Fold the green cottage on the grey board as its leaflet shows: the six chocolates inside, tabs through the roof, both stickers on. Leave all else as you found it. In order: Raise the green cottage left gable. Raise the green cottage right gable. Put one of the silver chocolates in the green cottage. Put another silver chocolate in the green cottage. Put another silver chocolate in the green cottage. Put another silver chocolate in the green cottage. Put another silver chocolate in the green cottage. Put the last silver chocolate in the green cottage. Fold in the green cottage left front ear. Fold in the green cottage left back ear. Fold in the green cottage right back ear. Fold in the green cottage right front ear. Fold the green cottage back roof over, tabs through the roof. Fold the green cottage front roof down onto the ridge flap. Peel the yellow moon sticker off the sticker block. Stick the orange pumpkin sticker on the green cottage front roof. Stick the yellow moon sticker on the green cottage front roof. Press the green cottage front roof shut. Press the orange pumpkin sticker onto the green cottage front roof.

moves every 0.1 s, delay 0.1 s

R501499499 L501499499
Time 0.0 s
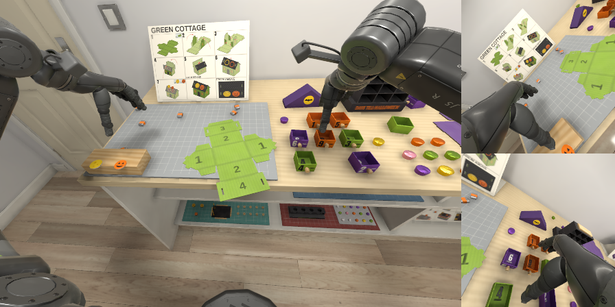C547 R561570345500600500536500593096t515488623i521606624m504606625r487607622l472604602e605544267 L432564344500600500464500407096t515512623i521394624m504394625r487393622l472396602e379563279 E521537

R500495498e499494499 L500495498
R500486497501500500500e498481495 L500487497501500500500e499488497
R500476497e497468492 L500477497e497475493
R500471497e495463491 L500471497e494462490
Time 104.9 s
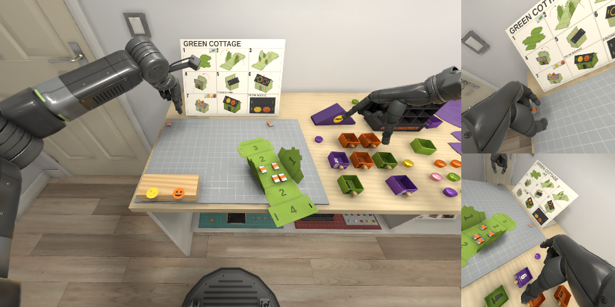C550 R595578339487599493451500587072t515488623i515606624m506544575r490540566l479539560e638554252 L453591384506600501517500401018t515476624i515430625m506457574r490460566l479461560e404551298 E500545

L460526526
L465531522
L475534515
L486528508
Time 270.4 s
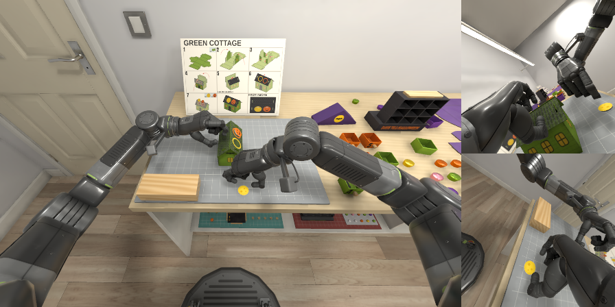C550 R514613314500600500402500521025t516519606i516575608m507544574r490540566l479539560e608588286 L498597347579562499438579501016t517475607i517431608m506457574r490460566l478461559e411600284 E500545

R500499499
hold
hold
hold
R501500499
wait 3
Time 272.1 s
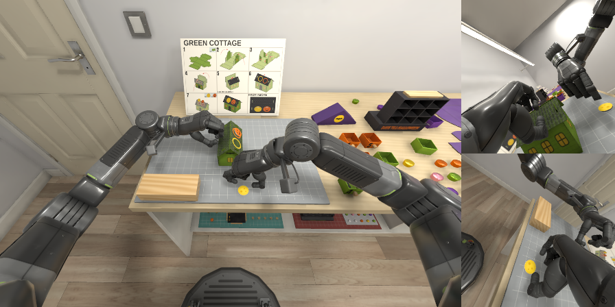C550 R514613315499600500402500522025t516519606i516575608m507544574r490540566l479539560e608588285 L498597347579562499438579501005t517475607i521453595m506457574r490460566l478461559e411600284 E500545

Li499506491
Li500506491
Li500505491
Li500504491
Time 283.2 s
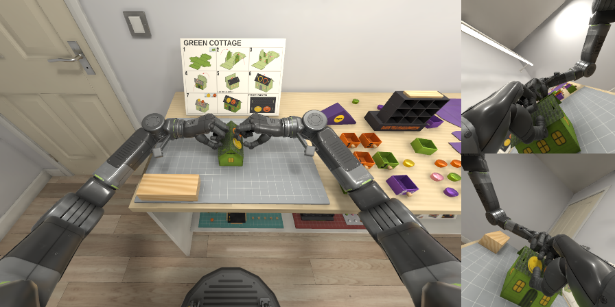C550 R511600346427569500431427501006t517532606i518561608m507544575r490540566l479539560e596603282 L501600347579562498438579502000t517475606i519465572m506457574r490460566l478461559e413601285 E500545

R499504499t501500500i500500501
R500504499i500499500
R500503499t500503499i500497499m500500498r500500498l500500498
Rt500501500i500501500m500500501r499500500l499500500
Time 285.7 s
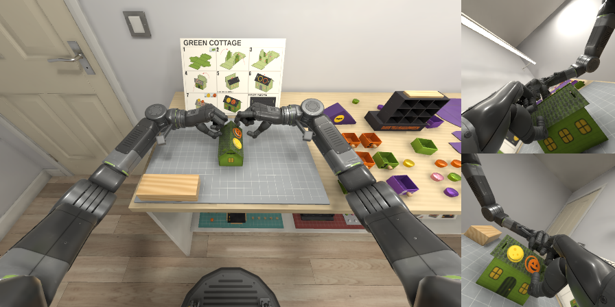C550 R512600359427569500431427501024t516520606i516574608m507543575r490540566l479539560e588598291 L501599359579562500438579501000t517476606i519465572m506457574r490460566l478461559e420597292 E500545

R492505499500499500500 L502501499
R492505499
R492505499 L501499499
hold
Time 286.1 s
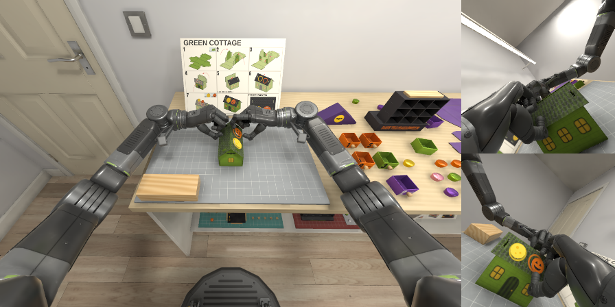C550 R509602359427569500431427500024t516520606i516574608m507543575r490540566l479539560e586599291 L501600359579562500438579501000t517476606i519465572m506457574r490460566l478461559e421597292 E500545

hold
hold
Rt501504500i501495500
hold
hold
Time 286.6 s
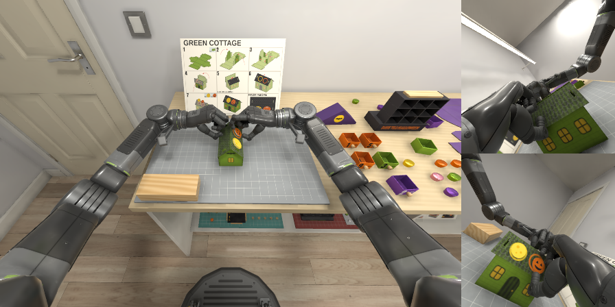C550 R509602359427569500431427500020t516522606i517571607m507543575r490540566l479539560e586599291 L501600359579562500438579501000t517476606i519465572m506457574r490460566l478461559e421597292 E500545

Ri500495501
Rt501503501
Ri500495501
Rt500498500i501495500
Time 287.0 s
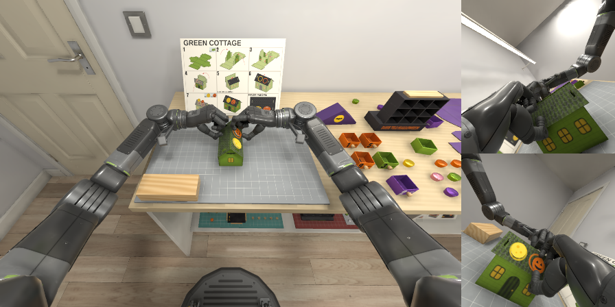C550 R509602359427569500431427500016t517524606i517566608m507543575r490540566l479539560e586599291 L501600359579562500438579501000t517476606i519465572m506457574r490460566l478461559e421597292 E500545

R498500498t500499500i500499500
Rt500503499i500498498m500500499r500500499l500500499
Rt500506499i500497498m500500497r500500497l500500497
Rt501505499l501500497
Rm500500497r500500497
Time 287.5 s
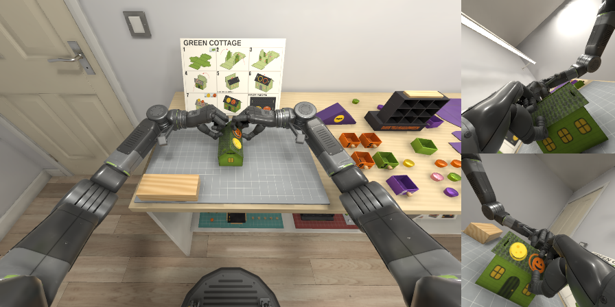C550 R509602359427569500431427501016t517524606i517567608m507544573r490540564l478539558e586599291 L501600359579562500438579501000t517476606i519465572m506457574r490460566l478461559e421597292 E500545

Rm500500497r500500497l501501498
Rt500502499m500500497l500500498
R499499498m500500497r500500497l500500498
R500498498m500500497r500501497l500500498
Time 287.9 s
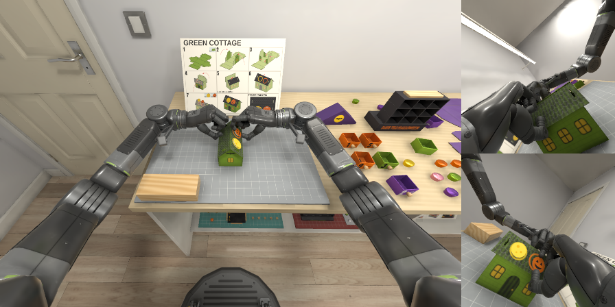C550 R509602359428569500431428500015t517525606i517567608m507544569r490540561l479540555e586599291 L501600359579562500438579501000t517476606i519465572m506457574r490460566l478461559e421597292 E500545

R501497499
R502496499m500500497l500501498
R503496499
Rm500501498r500501499l500501499
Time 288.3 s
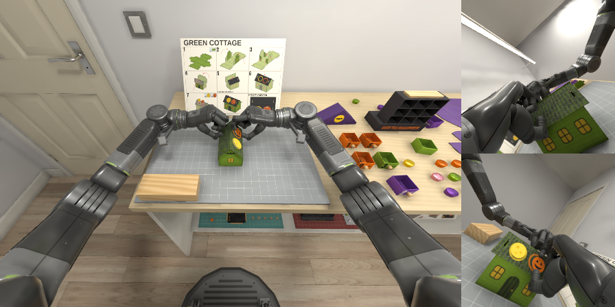C550 R510602359427569500431427500015t517525607i517567608m507544566r490541559l478540553e586599291 L502600359579562500438579501000t517476606i519465572m506457574r490460566l478461559e421597292 E500545

hold
hold
R500497497
R500496495
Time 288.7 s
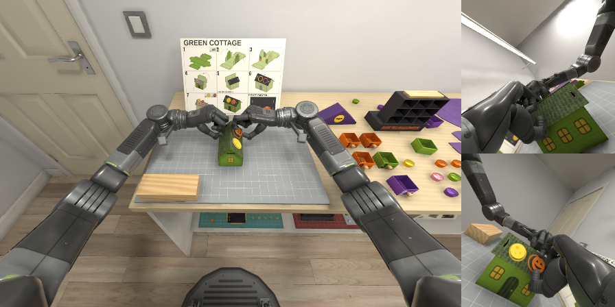C550 R510601359427569500431427500016t517525607i517567608m507545564r490542558l478541552e587599291 L502600359579562500438579501000t517475606i519465572m506457574r490460566l478461559e421597292 E500545

R499498494
R498501496e503499500
R497502498e501499501
R498501499
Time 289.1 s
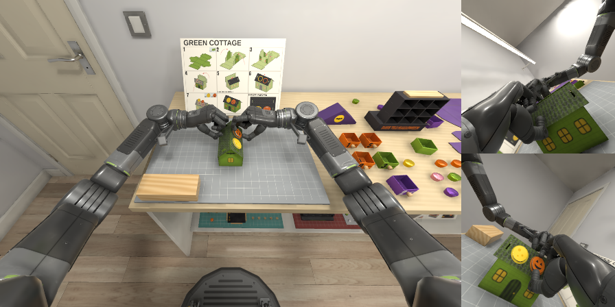C550 R509601357427569500431427500016t517525607i517567608m507545564r490542558l478541552e588599290 L502600359579562500438579501000t517475606i519465572m506457574r490460566l478461559e421597292 E500545

R498502498
R499501499
R499502499
hold
R499502499
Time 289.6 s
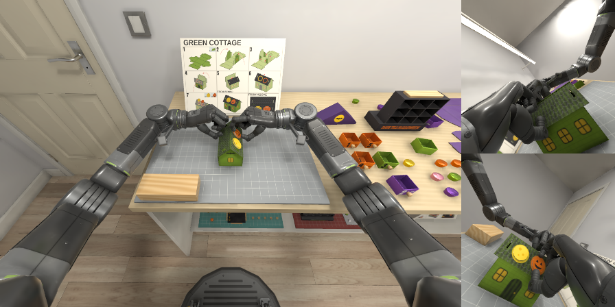C550 R509602357427569500431427500016t517525606i517568608m507545564r490542558l478541552e587599290 L501600359579562500438579501000t517476606i519465572m506457574r490460566l478461559e421597292 E500545

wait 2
Ri500497499
Rt500499500i500499500
Ri500501500
Rt500498500i500502500
Rt500497500i500503500
Rt499496501i499504501
Rt499494501i499505501
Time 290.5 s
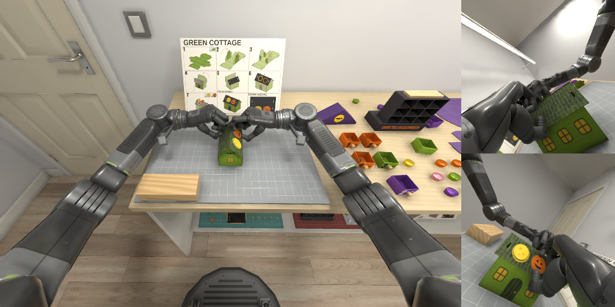C550 R509602357427569500431427500019t517523606i517570607m507545564r490542558l478541552e587599290 L501600359579562500438579501000t517476606i519465572m506457574r490460566l478461559e421597292 E500545

Ri499505501
Rt500495501
Ri499503501
R498500499
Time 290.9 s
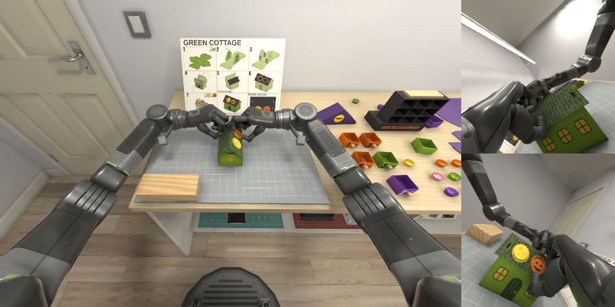C550 R509602357427569500431427500024t517520606i516573608m507545564r490542558l478541552e587599290 L501600359579562500438579501000t517476606i519465572m506457574r490460566l478461559e421597292 E500545

R498499499t500499500i500499500m499499510r500499508l501498507
R498498498t500502500i501496499m500499509r500499507l501498506
R499498498t500505499i501494498m500500504r500500503l501499503
Rt500507499i501494498m500500497r500500497l500500498
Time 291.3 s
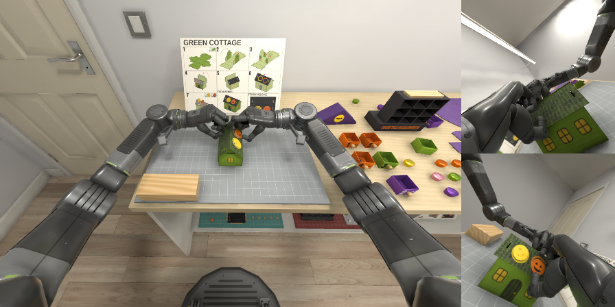C550 R509602357427569500431427500021t516521606i517570607m506544572r490541564l479539558e588599290 L501600359579562499438579501000t517476606i519465572m506457574r490460566l478461559e421597292 E500545

Rt500500501i499503501m500500502r500500502l500500502
Rt500498501r500499503l500500502
Rr500499503l500500502
Rt500497500r500500501l500500501
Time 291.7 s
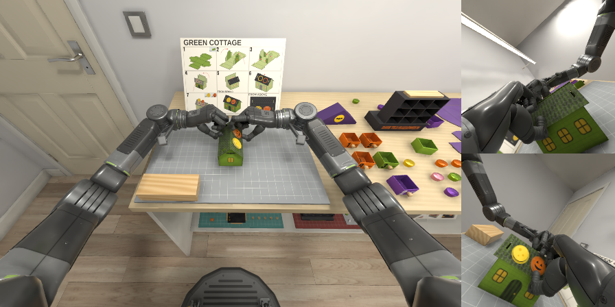C550 R509602357427569500431427500021t517522606i517573608m506543574r490540565l479539559e588599290 L502600359579562500438579501000t517475606i519465572m506457574r490460566l478461559e421597292 E500545

hold
hold
hold
Rt500501500
Rt500499500i500499500
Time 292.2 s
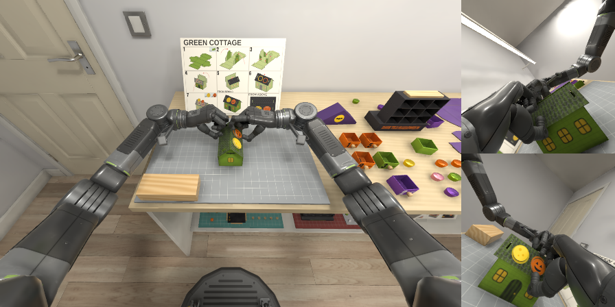C550 R509602357427569500431427500023t517520606i516573608m506543574r490540566l479539559e588599290 L502600359579562500438579501000t517475606i519465572m506457574r490460566l478461559e421597292 E500545

R501499499t501505500i501495500
R501498499
Rt500503500i501495500
Rt500503500i500495500
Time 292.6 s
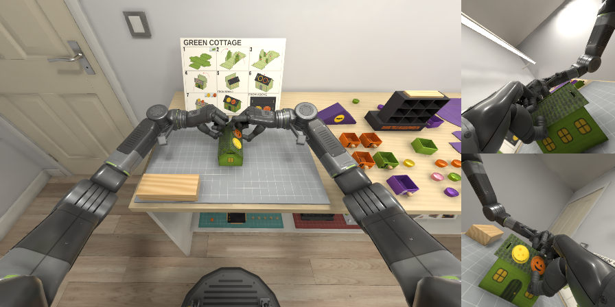C550 R509601357427569500431427500017t517524606i517569608m506543574r490540566l479539559e588599290 L502600359579562500438579501000t517475606i519465572m506457574r490460566l478461559e421597292 E500545

R501498499i500495500
Rt500501500i500497500
Rt500500499i501498498m500500499
Rt500502498i501496497m500500497r500500497l501500497
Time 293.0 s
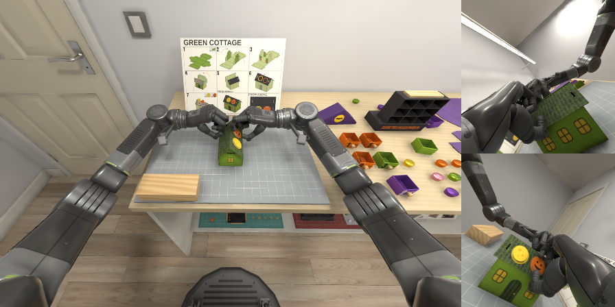C550 R509601357427569500431427500016t517524607i517566609m506543574r490540566l479539559e588599290 L502600359579562500438579501000t517475606i519465572m506457574r490460566l478461559e421597292 E500545

hold
Rt500504499i501495499m500500497
Rm500500497r500500497l500500497
Rm500500497
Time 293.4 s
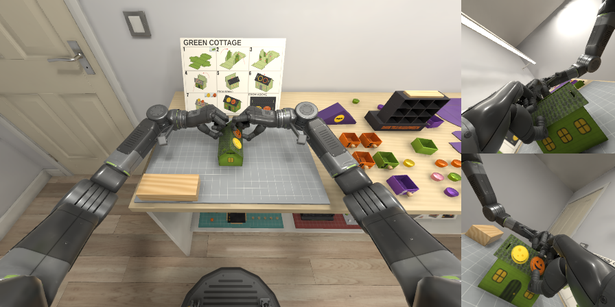C550 R509601357427569500431427500015t517525607i518566608m506544571r490540563l479539557e588599290 L502600359579562500438579501000t517475606i519465572m506457574r490460566l478461559e421597292 E500545

Ri500494498m500500497r500500497
Rm500500497r500501497l500501498
R499500499
Rm500500497
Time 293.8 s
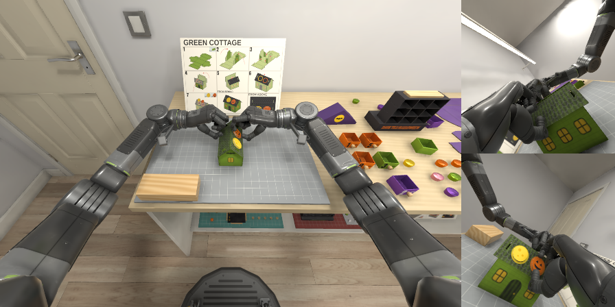C550 R509601357427569500431427500015t517525607i517567609m506544567r491540559l479540554e588599290 L502600359579562500438579501000t517475606i519465572m506457574r490460566l478461559e421597292 E500545

R498501499m500501498r499501499l500501499
R498502499
R497502499
R497503499
hold
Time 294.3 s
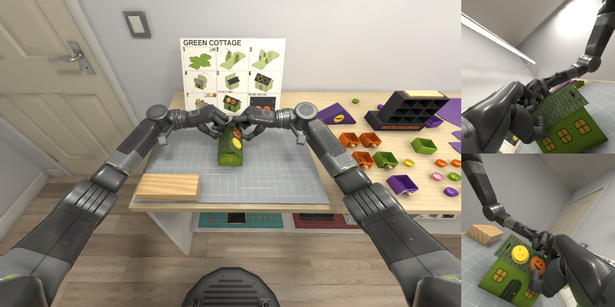C550 R509602357427569500431427500016t517525607i517567609m506545565r490541558l478541552e587599290 L501600359579562500438579501000t517476606i519465572m506457574r490460566l478461559e421597292 E500545

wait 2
Rt500502499i501495498
Rt500501500i500499500
Rt500499500i500501500
Rt500498500i500501500
Rt500497500i500502500
Rt499496500i499503500
Rt499493501i499507500m500500502r500500502l500500501
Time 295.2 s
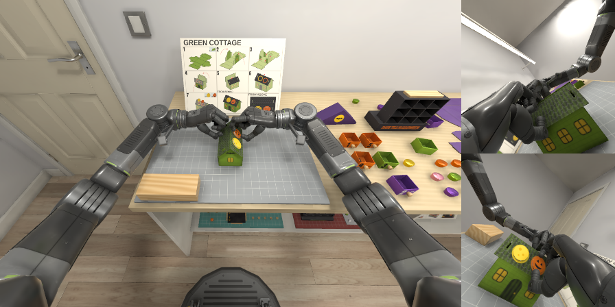C550 R509602357427569500431427500017t517524606i517568608m506545565r490541558l478541552e587599290 L501600359579562500438579501000t517476606i519465572m506457574r490460566l478461559e421597292 E500545

Ri499507500m500499505r500498503l501498503
Rt499494501i499506500m500500506r501497504l501497503
Rm500500506r500498503l501498503
Ri500499500m500500505r500500502
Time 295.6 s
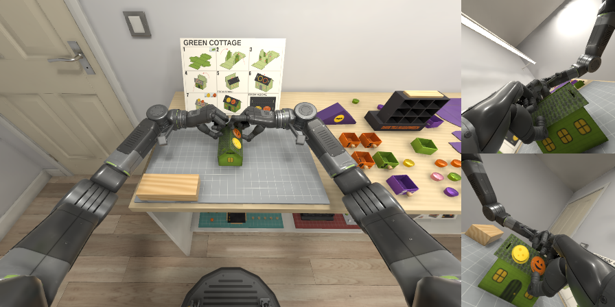C550 R509602357427569500431427500025t516520606i516575608m506544571r490539562l479538556e587599290 L501600359579562500438579501000t517476606i519465572m506457574r490460566l478461559e421597292 E500545

R499501499t500496501i500498500r500500502l500500502
R500500499r500500502
Rt501497501r500500502l500500502
R500499498i500499500
R500499498t501498500r500501501
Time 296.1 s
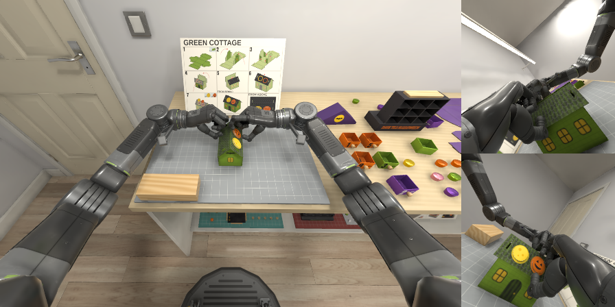C550 R509601357428569500431428500026t516518607i516573608m506544574r490539565l479538558e588599290 L502600359579562499438579501000t517476606i519465572m506457574r490460566l478461559e421597292 E500545

Rt502499500r500501501l500501501
Rr500501501
hold
Rt500500499
R501498499t500506499i501494500
R504496499t500512499i502489500
R506494500t500512500i501489500
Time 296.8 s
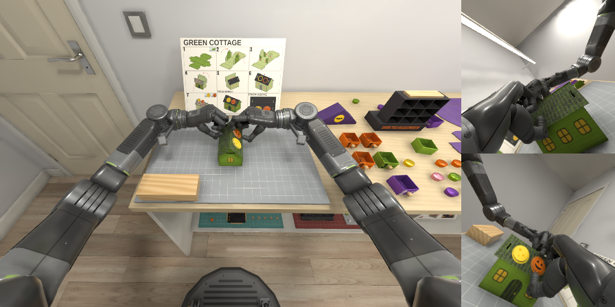C550 R509601357427569500431427500019t518522606i517568608m506544574r490540566l479539559e588599290 L502600359579562500438579501000t517475606i519465572m506457574r490460566l478461559e421597292 E500545

R506494500501501500500i500495500
R504496500t500506500i500498500
Rt499495499i500498499
Rt499497499i501495498m500500498r500500498l500500498
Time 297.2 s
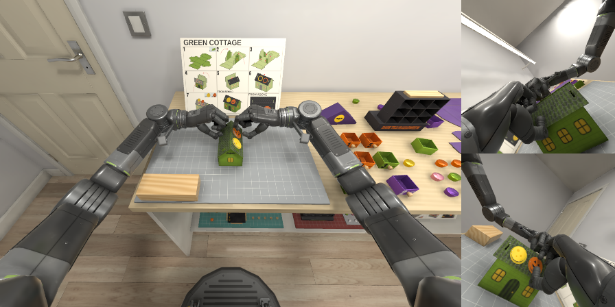C550 R511600357427569501431427501007t518531606i518562608m507544574r490540566l479539559e589599290 L501600359579562500438579501000t517475606i519465572m506457574r490460566l478461559e421597292 E500545

Rt500499500i500499500m500500501r500500501l501500500
R499499499m500500501r500500501l500500501
R497500499t501504500
R497502499t501500500
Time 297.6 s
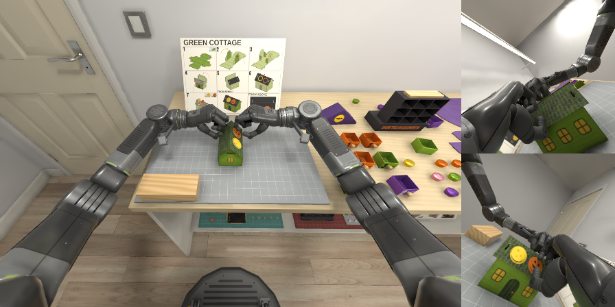C550 R511600357427569501431427500007t517530606i518561608m507544574r490540566l478539560e589599290 L502600359579562500438579501000t517475606i519465572m506457574r490460566l478461559e421597292 E500545

R498504499t500502499i500497499m500500499r500500499l500500499
R499504499t500502500i500501500m499500500r500500499l501500500
R500503499i500499500
Ri500502501
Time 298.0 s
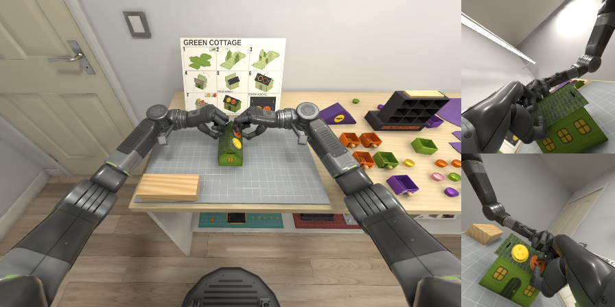C550 R510602357427569501431427500005t518532606i518560607m506544574r490540566l479539560e588599290 L502600359579562500438579501000t517475606i519465572m506457574r490460566l478461559e421597292 E500545

R500500499
R500499499i500501500
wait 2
R502495499t500496500i499504500 L498498499t500491500i502493519
R504491499t499491502i498509500 L496495499t500496500i498470535
R507488499t499489500i498513500 L493491499t499504500i497464532
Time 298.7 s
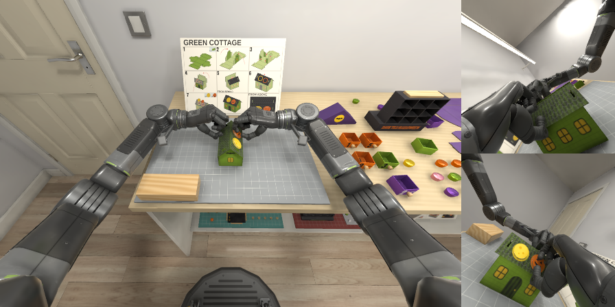C550 R511601357427569501431427501007t518531606i518563608m506544574r490540566l479539560e589599290 L501600359579562499438579501000t517472607i521463582m506457574r490460566l478461559e420597292 E500545

R511486499t499490500 L490487499t499510500i497469517
R514480499 L486482499t499509500i497483504e488490501
R516472499m501500500 L483474499
R517462499 L482464499
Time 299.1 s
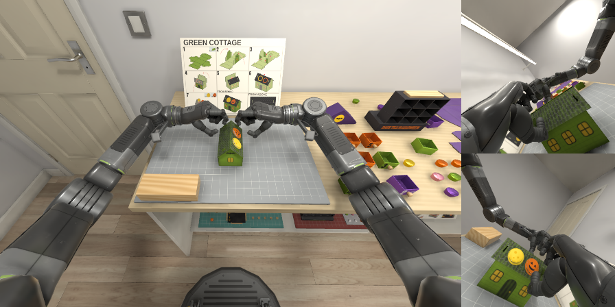C550 R515595357427569501431427501024t517520606i516575608m506544574r490540566l479539560e592596290 L497594359579562500438579501023t516480606i517427607m506457574r490460566l478461559e416593292 E500545

R517454498e513479506 L482456499
R514455498e512478507 L484456499
R511462499 L488463498
R506477499 L493478498
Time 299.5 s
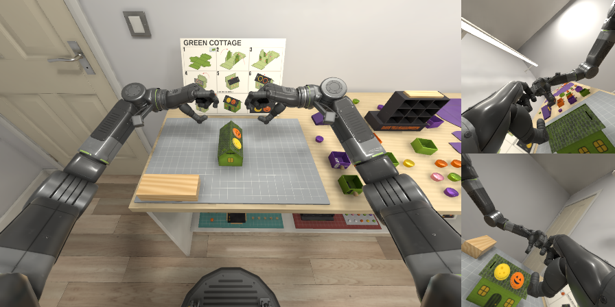C550 R522578357428569501431428500025t517520606i516575608m507544574r490540566l479539560e597588293 L490578359579562500438579501024t516480606i517426608m506457574r490460566l478461559e411587293 E500545

L498490499
hold
hold
hold
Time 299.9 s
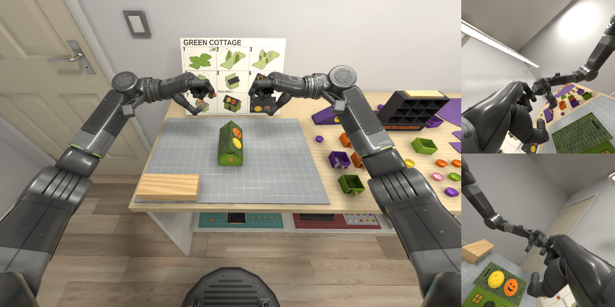C550 R523574357428569501431428500025t517520606i516575608m507544574r490540566l479539560e597587293 L489574359579562499438579501024t516480606i517426608m506457574r490460566l478461559e411586294 E500545

hold
hold
hold
hold
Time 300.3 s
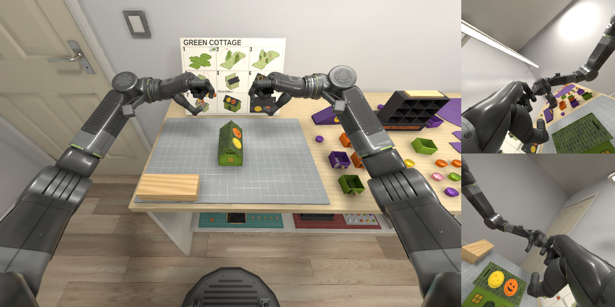C550 R523574357427569501431427500025t517520606i516575608m507544574r490540566l479539560e597587293 L489574359579562500438579501024t516480606i517426608m506457574r490460566l478461559e411586294 E500545

hold
hold
hold
hold
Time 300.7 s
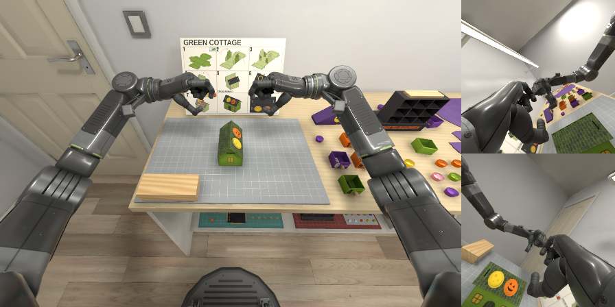C550 R523574357427569501431427500025t517520606i516575608m507544574r490540566l479539560e597587293 L489574359579562500438579501024t516480606i517426608m506457574r490460566l478461559e411586294 E500545

done
